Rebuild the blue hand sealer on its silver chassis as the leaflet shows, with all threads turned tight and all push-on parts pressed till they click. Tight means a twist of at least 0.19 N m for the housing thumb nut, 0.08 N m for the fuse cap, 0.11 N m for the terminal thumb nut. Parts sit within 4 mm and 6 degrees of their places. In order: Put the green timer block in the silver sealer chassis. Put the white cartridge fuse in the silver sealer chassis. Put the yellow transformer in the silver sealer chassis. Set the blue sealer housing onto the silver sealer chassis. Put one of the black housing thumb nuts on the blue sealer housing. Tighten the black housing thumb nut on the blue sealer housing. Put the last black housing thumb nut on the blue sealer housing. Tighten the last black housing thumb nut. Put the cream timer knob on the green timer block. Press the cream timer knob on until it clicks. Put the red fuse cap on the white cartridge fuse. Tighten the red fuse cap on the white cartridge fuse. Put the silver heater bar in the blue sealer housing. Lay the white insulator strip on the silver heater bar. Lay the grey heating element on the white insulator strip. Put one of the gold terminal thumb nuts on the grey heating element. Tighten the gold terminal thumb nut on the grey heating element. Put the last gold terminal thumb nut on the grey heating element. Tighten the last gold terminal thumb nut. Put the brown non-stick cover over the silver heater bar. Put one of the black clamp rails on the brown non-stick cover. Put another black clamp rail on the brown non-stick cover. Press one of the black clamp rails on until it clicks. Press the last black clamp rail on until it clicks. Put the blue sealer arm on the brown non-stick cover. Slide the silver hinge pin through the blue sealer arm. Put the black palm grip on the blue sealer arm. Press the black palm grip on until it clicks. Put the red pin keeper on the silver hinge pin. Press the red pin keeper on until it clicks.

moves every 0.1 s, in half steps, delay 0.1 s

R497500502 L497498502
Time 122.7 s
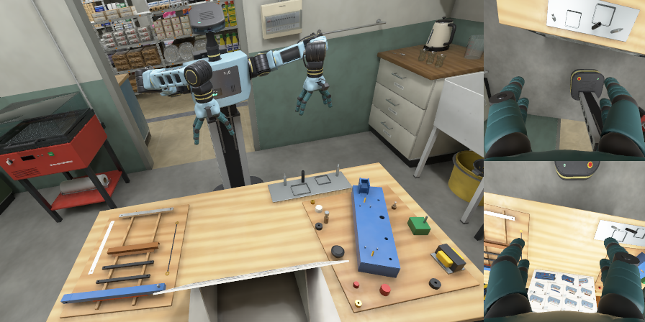C536 R460607443500600500596500528112t519434631i519566631m481566631r481434631e399566489 L561617493500600500404500472112t519566631i519434631m481434631r481566631e576574568

B500501498
B499505494
B497511489
B496516483
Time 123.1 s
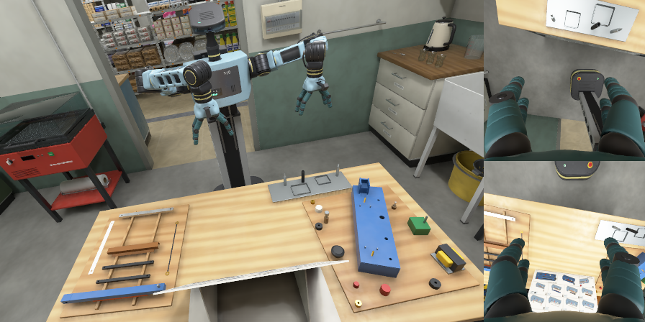C536 R459608443500600500596500527112t519434631i519566631m481566631r481434631e399566489 L561617493500600500404500473112t519566631i519434631m481434631r481566631e577574567

L504500505 B495521477
B494527471
B493532465
B493537460
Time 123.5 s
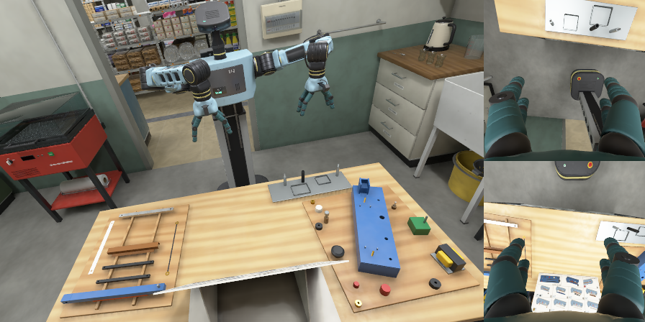C536 R457607448500600500598500520112t519434631i519566631m481566631r481434631e400566497 L562617490500600500402500479112t519566631i519434631m481434631r481566631e583574564

B492541455
B491546450
B490550445
B490554441
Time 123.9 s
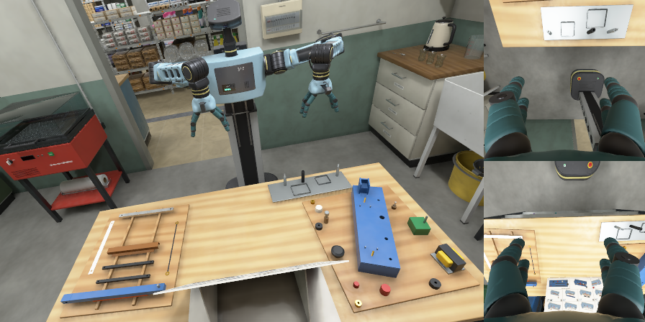C536 R455608456500600500600500507112t519434631i519566631m481566631r481434631e405566512 L565617484500600500400500493112t519566631i519434631m481434631r481566631e594574555

B490558438
R501498502 B489561434
B489564431
B488566428
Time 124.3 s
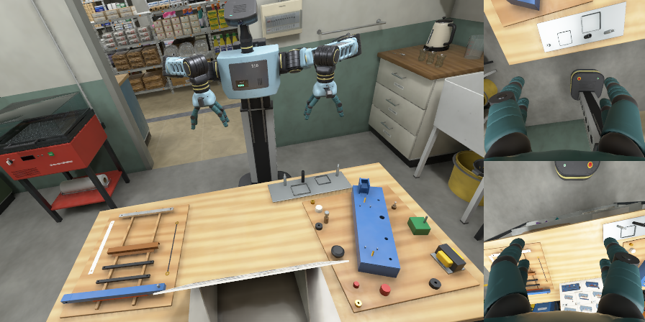C536 R454607468500600500599500489112t519434631i519566631m481566631r481434631e414566531 L567617475500600500401500511112t519566631i519434631m481434631r481566631e608574540

B488568426
B488569424
B488571423
B488572423
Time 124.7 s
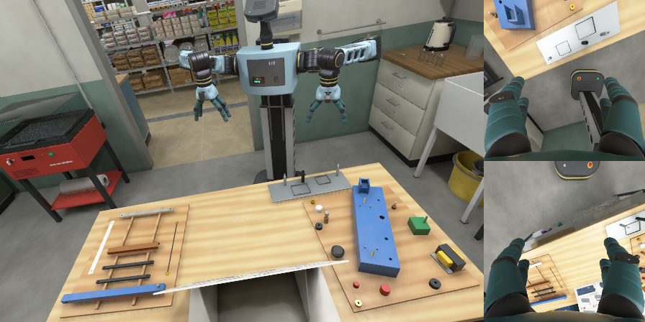C536 R455607482500600500595500468112t519434631i519566631m481566631r481434631e429566551 L567617465500600500405500532112t519566631i519434631m481434631r481566631e621574519

B488572422
B488572422
B488571422
B488570424
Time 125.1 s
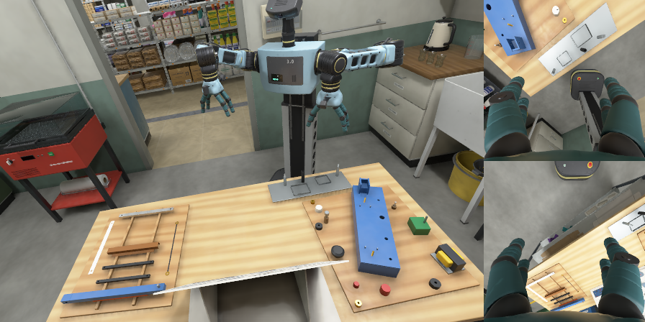C536 R460607495500600500585500448112t519434631i519566631m481566631r481434631e450566569 L565617454500600500415500552112t519566631i519434631m481434631r481566631e629574495

B488569425
B488568427
B489565429
B489562433
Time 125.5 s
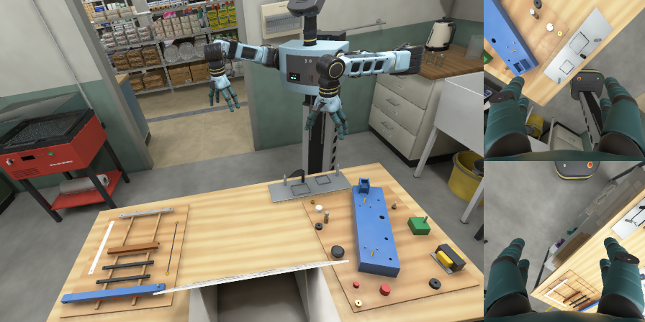C536 R467607507500600500572500431112t519434631i519566631m481566631r481434631e473566581 L561617444500600500428500569112t519566631i519434631m481434631r481566631e632574471

B489559436
B489556439
B490552443
B491548447
